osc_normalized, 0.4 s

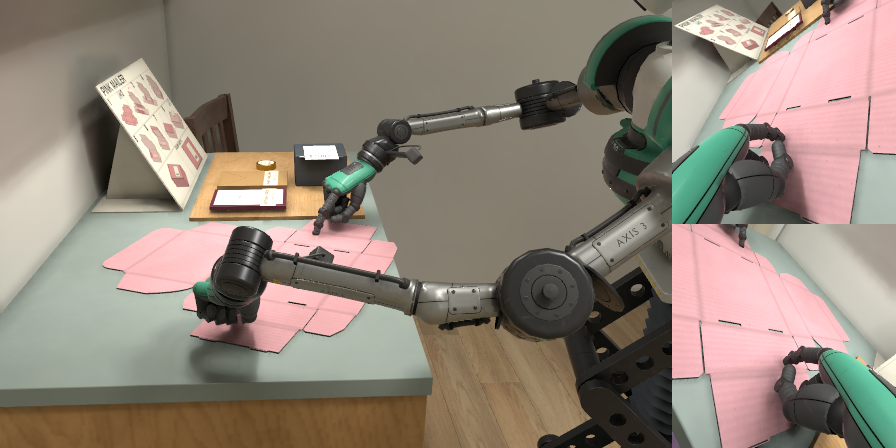R 561 -231 850, 11 9 -99, 77 63 14, 0, tips 33 78 95, 28 112 120, 5 40 64, -10 37 59, -22 37 54. L 644 208 850, 8 -13 -99, -49 86 -15, 0, tips 32 -78 94, 28 -111 121, 5 -40 64, -10 -38 59, -22 -37 55. Base. Camera 381 1004 1347, 14 -92 -36, -99 -16 1

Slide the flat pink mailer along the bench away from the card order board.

[-0.093, 0.167, 0.005, 0.006, 0.004, 0.154, 1.00, 0.000, 0.000, 0.000, 0.005, -0.007, 0.005, 0.000, 0.000, 0.000, 0.000, 0.000, 0.000, 0.000, 0.000, 0.000, -0.312, 0.173, -0.006, -0.006, -0.005, -0.049, 1.00, 0.000, 0.000, 0.000, 0.003, 0.008, 0.004, 0.000, 0.000, 0.000, 0.000, 0.000, 0.000, 0.000, 0.000, 0.000, 0.001, -0.002, -0.001]
